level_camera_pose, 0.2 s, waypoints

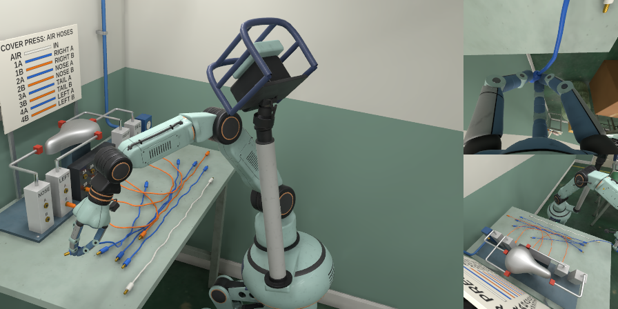R -329 761 904, -33 92 -23, 57 0 -82, 5, tips 0 -22 145, 4 1 148, -6 0 149. Base. Camera 919, 4 44 90, 100 -10 0
R418690476467592477557500418005t500500500i500500500m500500500 B500500500

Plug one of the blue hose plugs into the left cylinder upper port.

R412690486462591481545500411035t500525486i464480465m538481464
